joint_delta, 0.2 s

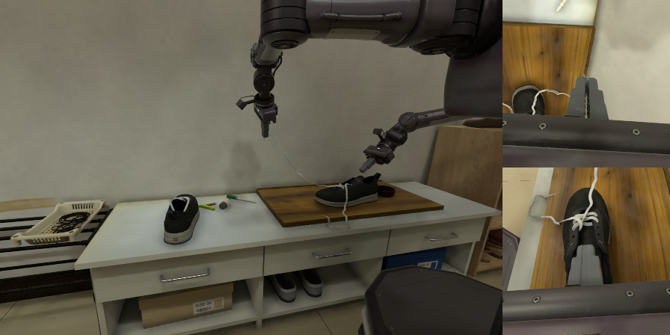R joints 57 35 -80 77 -49 20 -150, 494 -2 556, -8 77 -64, 100 10 0, 0. L joints 88 81 -90 95 -60 4 17, 546 421 705, 43 -19 -88, 90 8 42, 3. Torso joints 473. Base. Camera -331 704 808, 94 -25 -25, -25 -97 2

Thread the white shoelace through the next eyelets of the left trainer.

R501502501504498499503501 L519452471486482512667502 T497 B500500500
